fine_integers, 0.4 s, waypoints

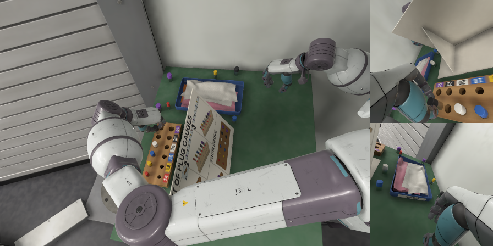R 442 -101 88, 0 -1 -100, 100 9 0, 36, tips 21 29 154, 30 86 154, 6 86 154. L 674 382 89, 18 -13 -98, 33 94 -6, 5, tips 22 -41 153, 25 -76 154, 9 -56 79. Base. Camera 122 564 945, 47 -27 -84, -68 -72 -14
44208,-10079,8800,21196,23117,-146,3644,2150,2940,15360,2967,8626,15449,562,8622,15450,67350,38158,8866,4859,29015,-1413,519,2193,-4064,15279,2539,-7624,15439,896,-5622,7882,0,0,0

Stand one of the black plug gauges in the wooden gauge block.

44237,-10116,8757,21194,23110,-154,3640,2175,2930,15307,2957,8639,15452,593,8593,15452,66706,38996,7364,4975,29064,-1446,0,2616,-6156,14603,2771,-5587,14711,898,-5632,7884,-3,6,-2
